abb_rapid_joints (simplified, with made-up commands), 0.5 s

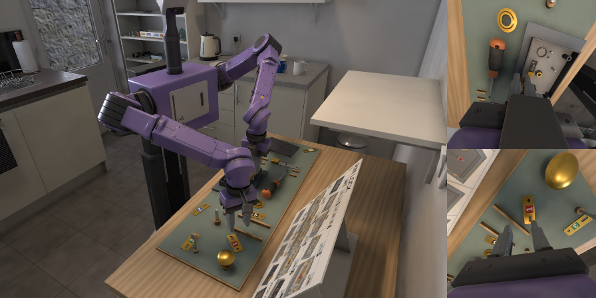R joints 118 33 44 82 -38 -79 -101, 580 -240 63, 0 1 -100, -41 -91 -1, 39. L joints 126 6 51 95 -31 -70 10, 463 -5 84, -1 0 -100, -96 -28 0, 9. Torso joints 735. Base. Camera 983 -720 679, -59 63 -50, 74 67 -3
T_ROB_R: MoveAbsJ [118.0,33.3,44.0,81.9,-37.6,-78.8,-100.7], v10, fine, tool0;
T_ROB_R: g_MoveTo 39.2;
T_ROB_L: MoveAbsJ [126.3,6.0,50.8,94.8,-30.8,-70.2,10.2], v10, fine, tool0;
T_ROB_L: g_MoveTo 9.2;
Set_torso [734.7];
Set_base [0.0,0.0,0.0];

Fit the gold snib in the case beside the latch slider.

T_ROB_R: MoveAbsJ [112.5,32.7,44.0,71.5,-37.0,-79.1,-104.7], v150, fine, tool0;
T_ROB_L: MoveAbsJ [123.3,4.0,51.8,93.3,-33.8,-69.1,7.9], v50, fine, tool0;
T_ROB_L: g_MoveTo 0.0;
Set_base [0.1,0.0,0.0];
